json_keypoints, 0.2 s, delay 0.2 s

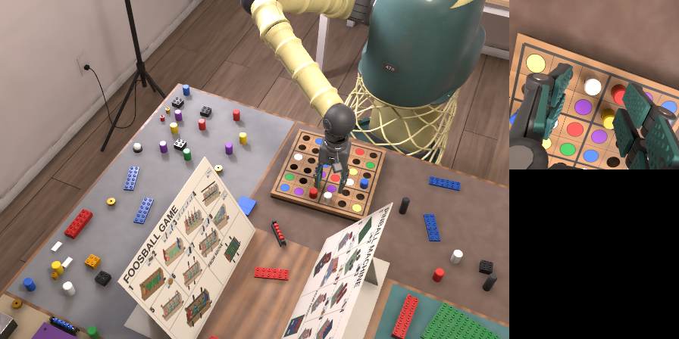R 766 88 126, 7 3 -100, 31 -95 -1, 56. Base. Camera 1732 514 1373, -53 -38 -76, -58 81 -1
{"arm": {"points": [758.2, 84.1, 245.5, 754.5, 124.2, 126.3, 777.9, 52.2, 125.5]}, "base": [0.0, 0.0, 0.000]}

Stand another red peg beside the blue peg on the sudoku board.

{"arm": {"points": [735.1, 177.6, 251.6, 741.8, 223.3, 134.6, 772.3, 154.0, 133.7]}}
